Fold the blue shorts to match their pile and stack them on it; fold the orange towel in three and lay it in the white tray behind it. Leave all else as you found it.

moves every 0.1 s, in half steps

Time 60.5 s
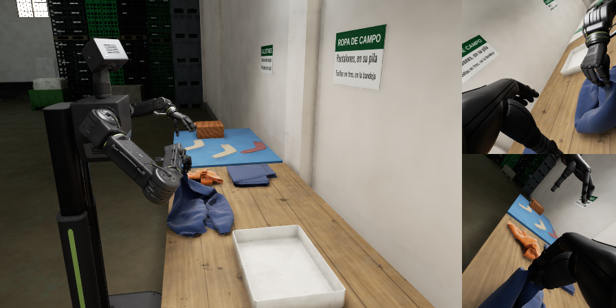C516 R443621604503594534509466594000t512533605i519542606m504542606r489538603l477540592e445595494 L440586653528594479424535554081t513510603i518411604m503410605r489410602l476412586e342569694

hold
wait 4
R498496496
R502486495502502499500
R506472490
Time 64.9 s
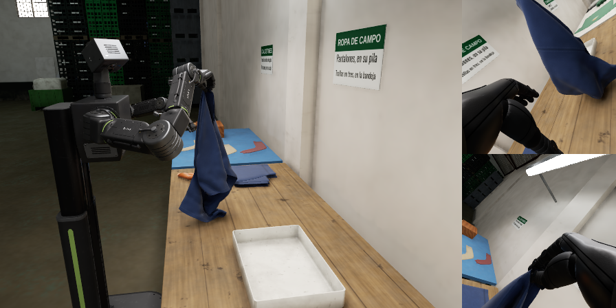C516 R476524583524572565525431568000t511533605i519542605m504543606r489538603l477540592e452554479 L440586653528594479424534554081t513510603i518411604m503410605r489410602l476412586e342570694

R507472492504502498500
R502484495
R498494496
hold
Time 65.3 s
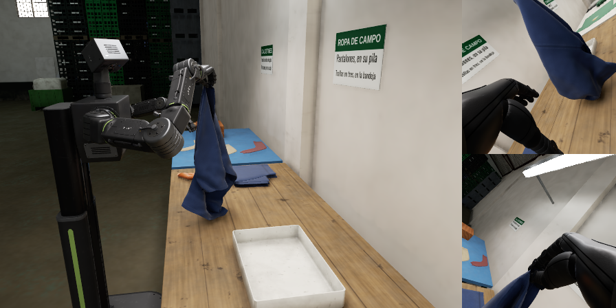C516 R478521582525571566525430567000t511533605i519542605m504543606r489538603l477540592e452553480 L440586653528594479424534554081t513510603i518411604m503410605r489410602l476412586e342570694

hold
hold
hold
hold
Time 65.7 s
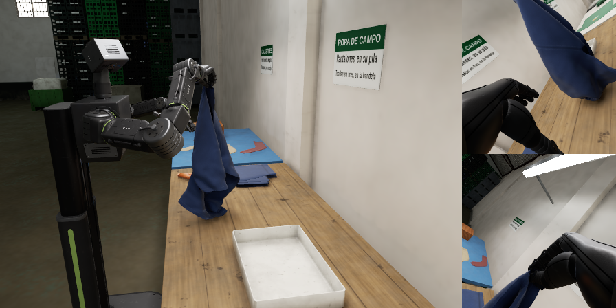C516 R478521582525571566525430566000t511533605i519542605m504543606r489538603l477540592e452553480 L440586653528594479424534554081t513510603i518411604m503410605r489410602l476412586e342570694

hold
hold
hold
hold
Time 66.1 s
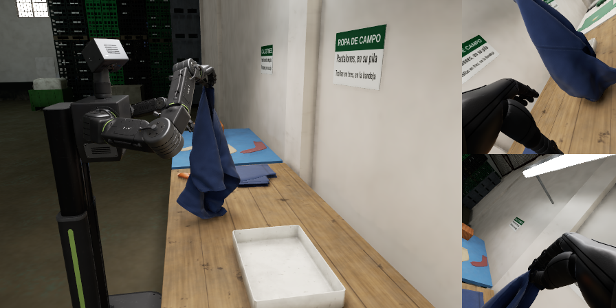C516 R478521582525571566525430566000t511533605i519542605m504543606r489538603l477540592e452553480 L440586653528594479424534554081t513510603i518411604m503410605r489410602l476412586e342570694

hold
R496494497 L497496499
R496486497e500488500 L497486499e503490501
R496470497e499472498 L497472499e503474501
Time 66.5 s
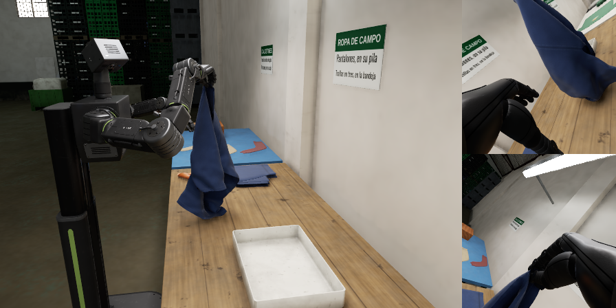C516 R478520582525571566525430567000t511533605i519542605m504543606r489538603l477540592e453552480 L440585653528594479424534554081t513510603i518411604m503410605r489410602l476412586e342569694

R496454497e500458500 L496456497e503458501
R496440497e502448504 L496442497e504448503
R496440497e502448504 L496440497e504448503
R498444496e502450504 L497444499e504450503
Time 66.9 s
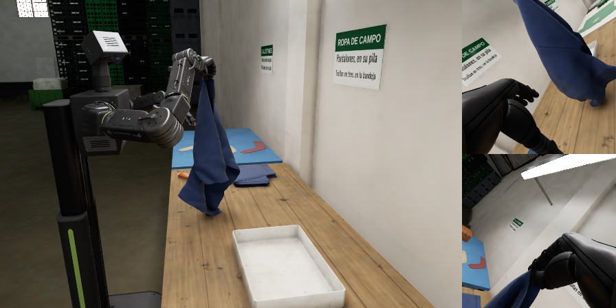C516 R477512582525571566525430567000t511533605i519542605m504543606r489538603l477540592e453544480 L440577653528594480424534555081t513510603i518411604m503410605r489410602l476412586e342562695

R499450498e501454502 L499450498e503454501
R497450499e500452500 L499452498e503450501
R496450497e500450500 L499450498e502448499
R496446497e499448498 L496448497e500444500
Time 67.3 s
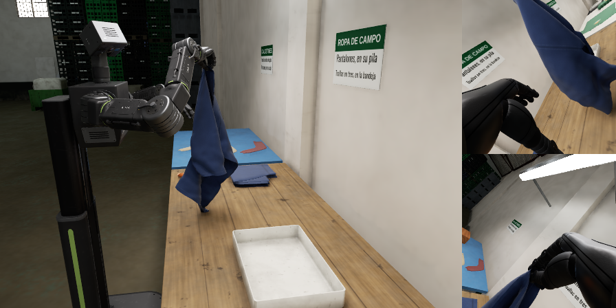C516 R478503582525571566525430567000t511533605i519542605m504543606r489538603l477540592e453536480 L440568653528594479424534554081t513510603i518411604m503410605r489410602l476412586e342554695

R496444497e500446500 L496444497e500444500
R496440497e500444500 L496442497e501442502
R496446497e500448500 L497446499e503446501
R496448497e499450498 L497450499e501448502
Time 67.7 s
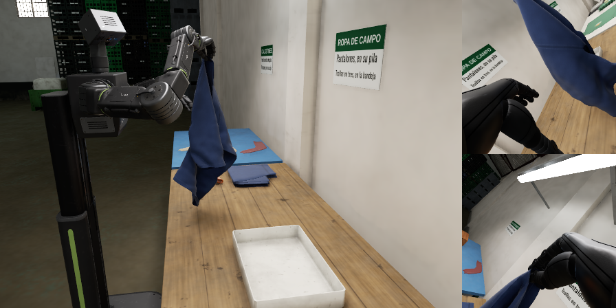C516 R477494582525571566525430566000t511533605i519542605m504543606r489538603l477540592e453526480 L440559653528594479424534554081t513510603i518411604m503410605r489410602l476412586e342544695

R496458497e499458498 L497458499e500454500
R496470497e498468496 L498472496e499462498
hold
hold
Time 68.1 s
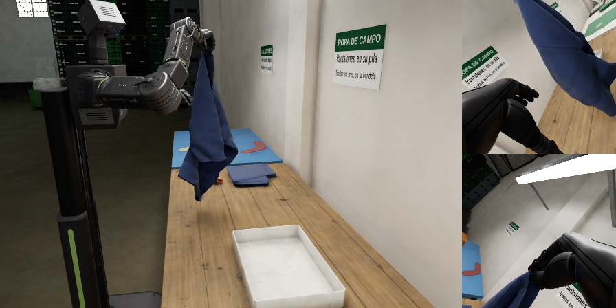C516 R477488582525571566525429566000t511533605i519542605m504543606r489538603l477540592e452520480 L440553653528594479424535554081t513510603i518411604m503410605r489410602l476412586e342538694

L497498499
hold
hold
hold
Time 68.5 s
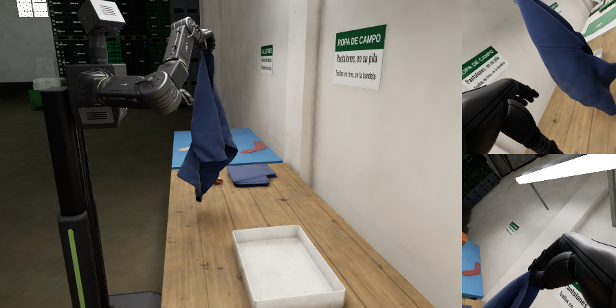C516 R478489582525571566525430566000t511533605i519542605m504543606r489538603l477540592e452520480 L440554653528594479424534554081t513510603i518411604m503410605r489410602l476412586e341538694

hold
hold
hold
hold
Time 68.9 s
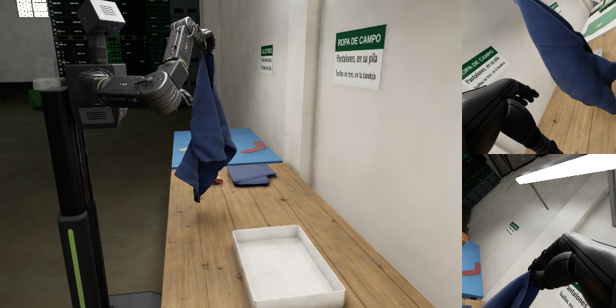C516 R477488582525571566525430566000t511533605i519542605m504543606r489538603l477540592e452520480 L440553653528594479424534554081t513510603i518411604m503410605r489410602l476412586e341538694

hold
hold
hold
hold
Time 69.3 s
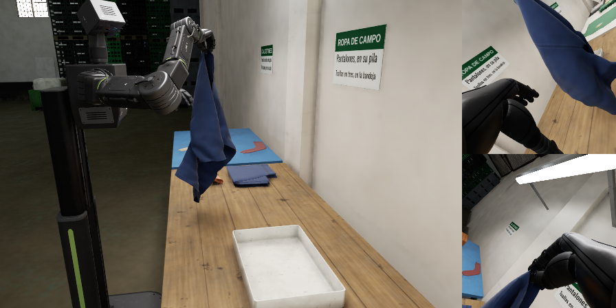C516 R477488582525571566525430566000t511533605i519542605m504543606r489538603l477540592e452520480 L440553653528594479424534554081t513510603i518411604m503410605r489410602l476412586e341538694

hold
hold
hold
hold
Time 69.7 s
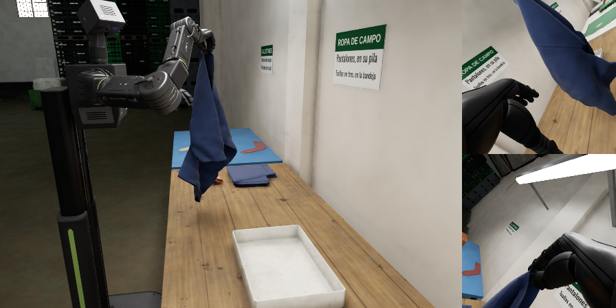C516 R477488582525571566525430566000t511533605i519542605m504543606r489538603l477540592e452520480 L440553653528594479424534554081t513510603i518411604m503410605r489410602l476412586e341538694

hold
hold
hold
hold
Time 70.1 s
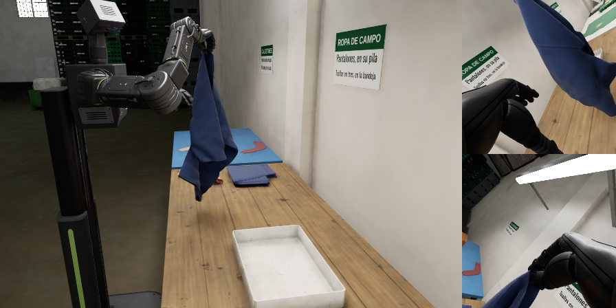C516 R477488582525571566525430566000t511533605i519542605m504543606r489538603l477540592e452520480 L440553653528594479424534554081t513510603i518411604m503410605r489410602l476412586e341538694

hold
hold
hold
hold
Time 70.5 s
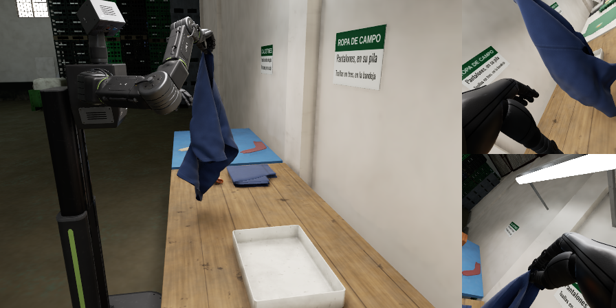C516 R477488582525571566525430566000t511533605i519542605m504543606r489538603l477540592e452520480 L440553653528594479424534554081t513510603i518411604m503410605r489410602l476412586e341538694

hold
hold
hold
hold
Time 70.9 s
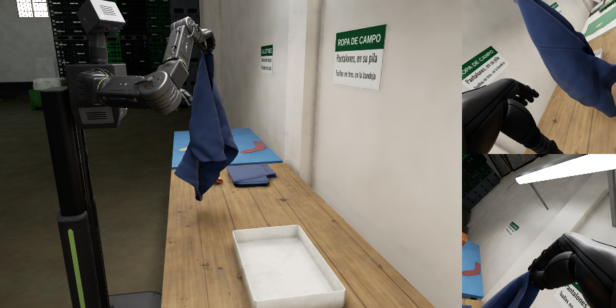C516 R477488582525571566525430566000t511533605i519542605m504543606r489538603l477540592e452520480 L440553653528594479424534554081t513510603i518411604m503410605r489410602l476412586e341538694

hold
hold
hold
hold
hold
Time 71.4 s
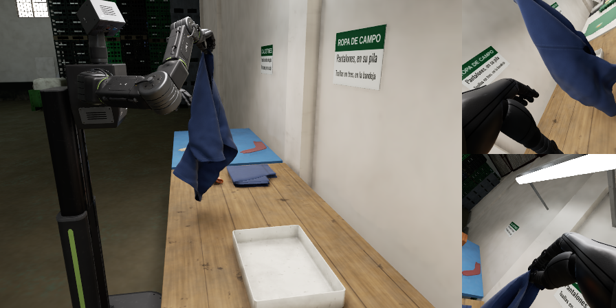C516 R477488582525571566525430566000t511533605i519542605m504543606r489538603l477540592e452520480 L440553653528594479424534554081t513510603i518411604m503410605r489410602l476412586e341538694

hold
hold
hold
hold
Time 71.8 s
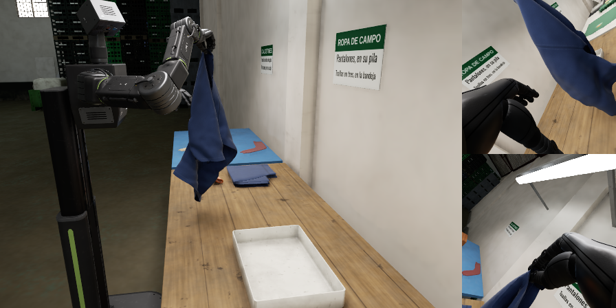C516 R477488582525571566525430566000t511533605i519542605m504543606r489538603l477540592e452520480 L440553653528594479424534554081t513510603i518411604m503410605r489410602l476412586e341538694

hold
hold
hold
hold
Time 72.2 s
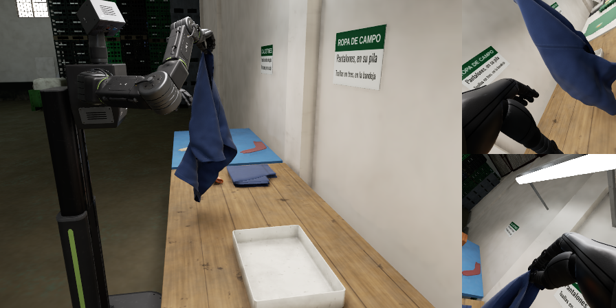C516 R477488582525571566525430566000t511533605i519542605m504543606r489538603l477540592e452520480 L440553653528594479424534554081t513510603i518411604m503410605r489410602l476412586e341538694

hold
hold
hold
hold
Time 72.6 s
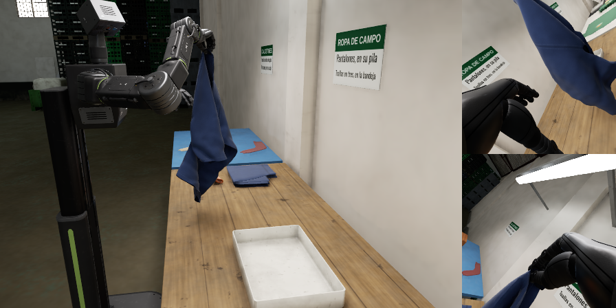C516 R477488582525571566525430566000t511533605i519542605m504543606r489538603l477540592e452520480 L440553653528594479424534554081t513510603i518411604m503410605r489410602l476412586e341538694

hold
hold
R499498494502506499500
R499498489502512499500
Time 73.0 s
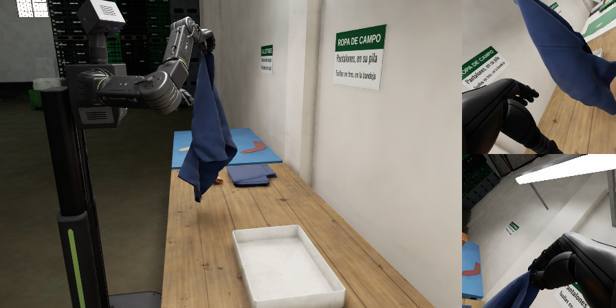C516 R478488582525571566525429566000t511533605i519542605m504543606r489538603l477540592e452520479 L440553653528594479424534554081t513510603i518411604m503410605r489410602l476412586e341538694

R499498485500518500500
R500498482500522500500 L496498497
R500496482500522500500
R501496481500524500500
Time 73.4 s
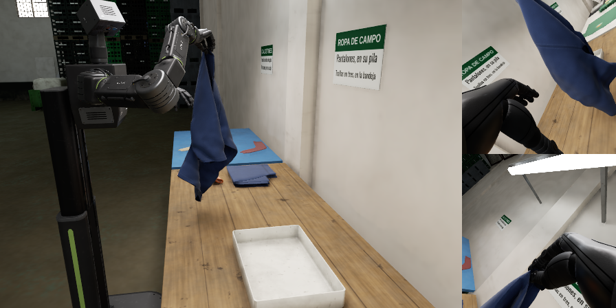C516 R478488579533571563533429563000t511533605i519542605m504543606r489538603l477540592e451519477 L440553653528594479424534554081t513510603i518411604m503410605r489410602l476412586e341538694

R501498481500526500500
R501498481500528500500
R500498479500528500500
R500496479500528500500
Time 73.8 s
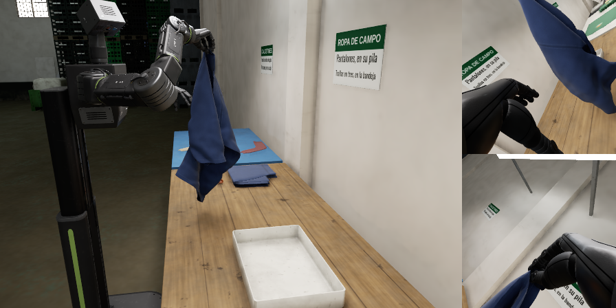C516 R479488576542571557542429557000t511533605i519542605m504543606r489538603l477540592e450517476 L440553653528594479424534554081t513510603i518411604m503410605r489410602l476412586e341538694

R501496477500530500500
R501496477500530500500
R501498477500532500500
R502498478500532500500
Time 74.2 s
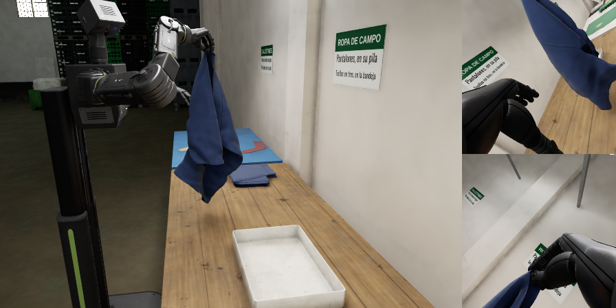C516 R481488573551571549552429548000t511533605i519542605m504543606r489538603l477540592e450515476 L440553653528594479424534554081t513510603i518411604m503410605r489410602l476412586e341538694

R502498478500532500500e498472501
R502498478499532498500e492458498
R501496477500534500500e490452494
R501496477500534500500e491450500
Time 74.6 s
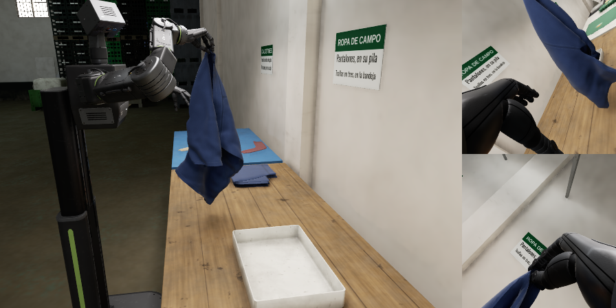C516 R482488569560571538560429538000t511533605i519542605m504543606r489538603l477540592e449509476 L440553653528594479424534554081t513510603i518411604m503410605r489410602l476412586e342538694

R502496478500534500500e483436493
R502498478499532498500e466414491
R502498478500532500500e450394488
R501498477500532500500e440386494
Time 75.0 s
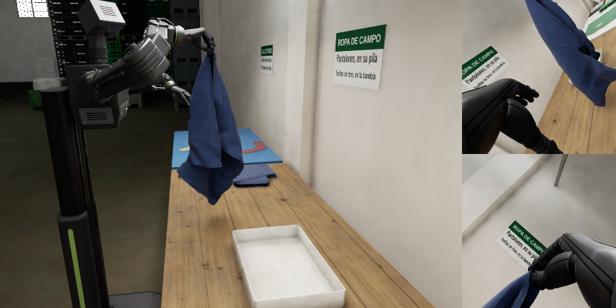C516 R483489565566570526566429525000t511533605i519542605m504543606r489538603l477540592e444496475 L440553653528594479424534554081t513510603i518411604m503410605r489410602l476412586e342538694

R503496476500532500500e434384504
R503496476500532500500e432388513
R504496478500532500500e434396524
R504496478500532500500e436404532
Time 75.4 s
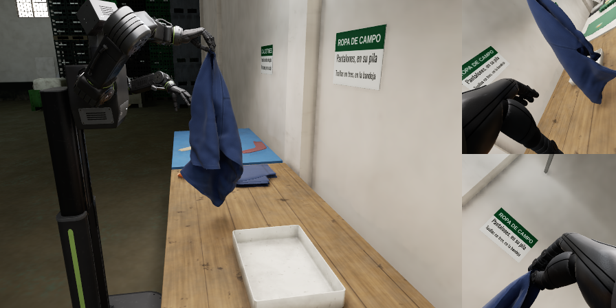C516 R484489561570570513569429513000t511533605i519542605m504543606r489538603l477540592e433477476 L440553653528594479424534554081t513510603i518411604m503410605r489410602l476412586e342538694

R504496478498530501500e439412539
R502496478498530501500e441420543
R501496481500528500500e448430546
R501496481500526500500e451438549
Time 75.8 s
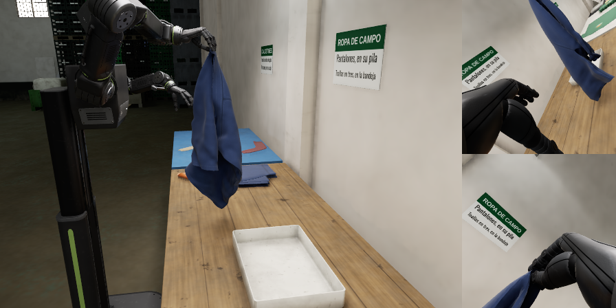C516 R486489558571571501571429501000t510533605i519541605m504543606r489538603l477540592e423463483 L440553653528594479424534554081t513510603i518411604m503410605r489410602l476412586e342538694

R502496483500524500500e457446548
R502498483500524500500e460452548
R501498486500522500500e466462547
R501498486500520500500e472468542
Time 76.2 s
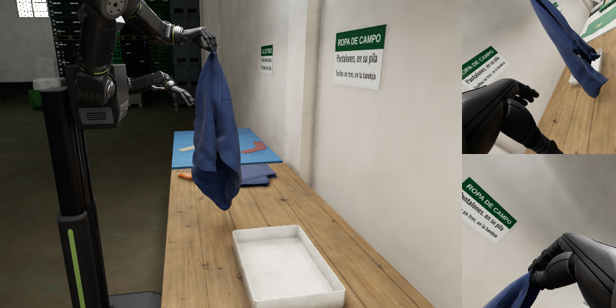C516 R487489555570571491570429491000t510533605i519541605m504544606r489538603l477540592e416455490 L440553653528594479424534554081t513510603i518411604m503410605r489410602l476412586e342538694

Re481480528
hold
R495498496500502500500
hold
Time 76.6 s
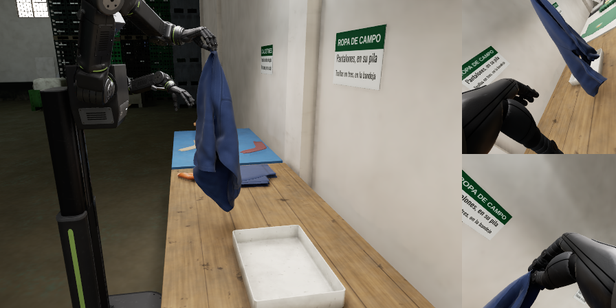C516 R487488554570571487569429487000t510533605i519541605m504544606r489538603l477540592e414453494 L440553654528594479424534554081t513510603i518411604m503410605r489410602l476412586e342538694

hold
hold
hold
hold
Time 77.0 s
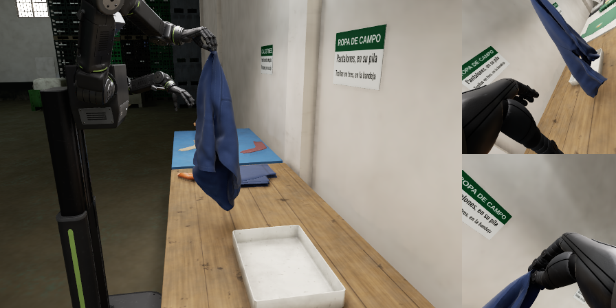C516 R487488554570571487569429487000t510533605i519541605m504544606r489538603l477540592e414452494 L440553653528594479424534554081t513510603i518411604m503410605r489410602l476412586e342538694

hold
hold
hold
hold
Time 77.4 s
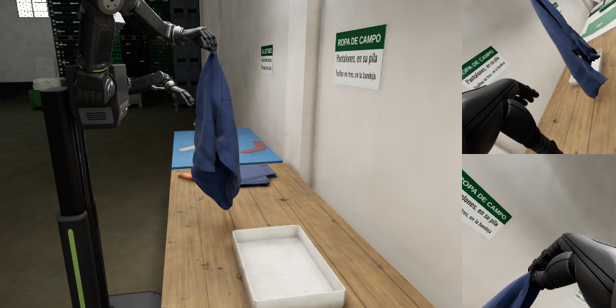C516 R487488554570571487569429487000t510533605i519541605m504544606r489538603l477540592e414453494 L440553653528594479424534554081t513510603i518411604m503410605r489410602l476412586e342538694

hold
hold
hold
hold
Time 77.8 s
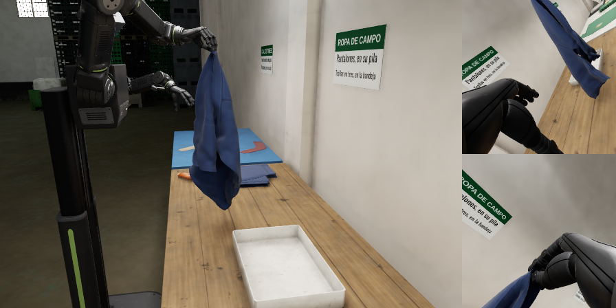C516 R487488554570571487569429487000t510533605i519541605m504544606r489538603l477540592e414453494 L440553653528594479424534554081t513510603i518411604m503410605r489410602l476412586e342538694

hold
hold
hold
hold
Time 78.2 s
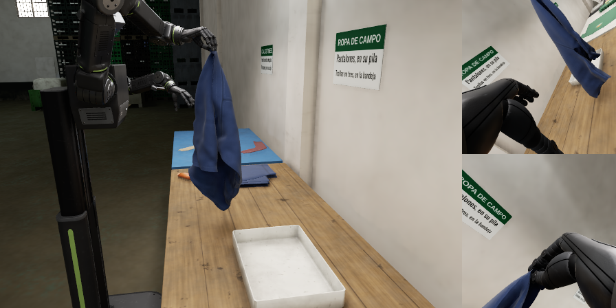C516 R487488554570571487569429487000t510533605i519541605m504544606r489538603l477540592e414453494 L440553653528594479424534554081t513510603i518411604m503410605r489410602l476412586e342538694

hold
hold
hold
hold
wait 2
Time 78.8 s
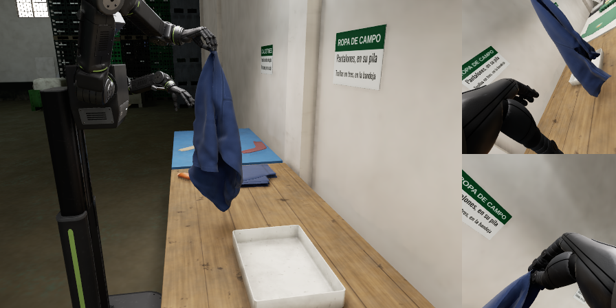C516 R487488554570571487569429487000t510533605i519541605m504544606r489538603l477540592e414453494 L440553653528594479424534554081t513510603i518411604m503410605r489410602l476412586e342538694

hold
hold
hold
hold
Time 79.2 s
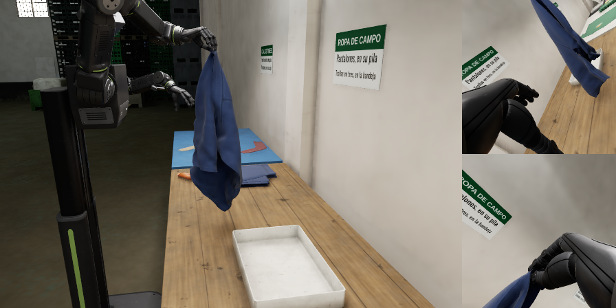C516 R487488554570571487569429487000t510533605i519541605m504544606r489538603l477540592e414453494 L440553653528594479424534554081t513510603i518411604m503410605r489410602l476412586e342538694

hold
hold
hold
hold
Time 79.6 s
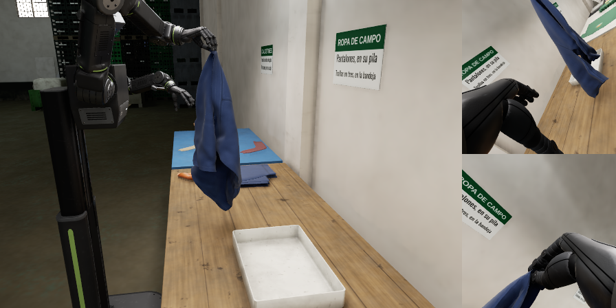C516 R487488554570571487569429487000t510533605i519541605m504544606r489538603l477540592e414453494 L440553653528594479424534554081t513510603i518411604m503410605r489410602l476412586e342538694

hold
hold
hold
hold
